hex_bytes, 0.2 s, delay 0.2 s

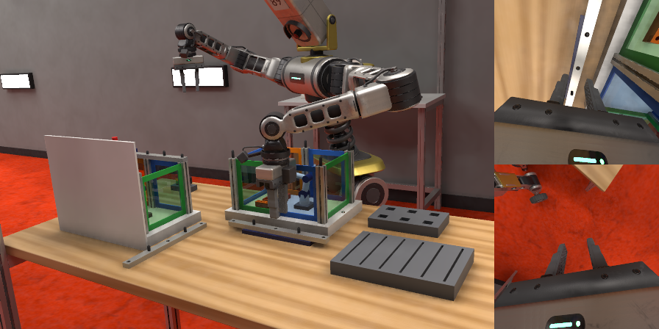R -225 161 1905, 0 100 0, -98 0 -21, 39. L 49 405 1150, 0 100 0, 57 0 82, 32. Base. Camera 477, -2 24 97, 100 7 0

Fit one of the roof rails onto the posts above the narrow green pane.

800800800800800800A55800800800800800800B58800800800
